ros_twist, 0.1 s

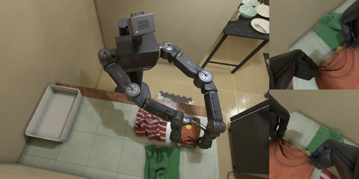R 630 173 935, -7 30 -95, 93 -34 -17, 0, tips 13 35 104, 18 45 106, 4 42 106, -11 38 102, -24 40 92. L 675 289 937, -22 0 -98, -93 31 21, 0, tips 12 -33 105, 18 -43 106, 4 -42 106, -11 -39 103, -23 -40 92. Base. Camera 738 -148 1909, -45 10 -89, 17 99 2

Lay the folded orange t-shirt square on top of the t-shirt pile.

right_twist: {linear: {x: 0.007, y: -0.026, z: 0.000}, angular: {x: 0.00, y: 0.00, z: 0.00}}
right_gripper: {position: 0.000}
right_thumb: {thumb_x: 0.000, thumb_y: 0.000, thumb_z: 0.000}
right_index: {index_x: 0.000, index_y: 0.000, index_z: 0.000}
right_middle: {middle_x: 0.000, middle_y: 0.000, middle_z: 0.000}
right_ring: {ring_x: 0.000, ring_y: 0.000, ring_z: 0.000}
right_little: {little_x: 0.000, little_y: 0.000, little_z: 0.000}
left_twist: {linear: {x: -0.004, y: -0.026, z: 0.000}, angular: {x: 0.00, y: 0.00, z: 0.00}}
left_gripper: {position: 0.000}
left_thumb: {thumb_x: 0.000, thumb_y: 0.000, thumb_z: 0.000}
left_index: {index_x: 0.000, index_y: 0.000, index_z: 0.000}
left_middle: {middle_x: 0.000, middle_y: 0.000, middle_z: 0.000}
left_ring: {ring_x: 0.000, ring_y: 0.000, ring_z: 0.000}
left_little: {little_x: 0.000, little_y: 0.000, little_z: 0.000}
cmd_vel: {linear: {x: 0.000, y: 0.000}, angular: {z: 0.00}}
